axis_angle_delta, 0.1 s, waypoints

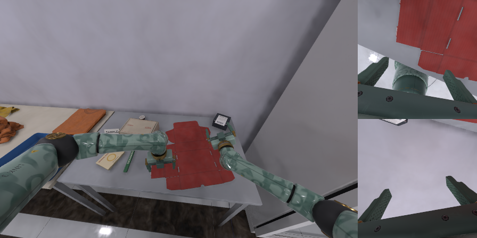R 595 -219 243, 100 1 -5, -3 92 -40, 110. L 419 86 133, -1 1 -100, 13 -99 -1, 110. Base. Head 0 40. Camera 114 0 717, 76 0 -65, 0 -100 0

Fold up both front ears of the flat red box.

right position: -2.3 7.1 -4.4; rotation: -0.81 -0.08 0.58 52.6
left position: -0.1 0.0 0.1
base: 0.0 0.0 0.0
head: -0.8 0.5
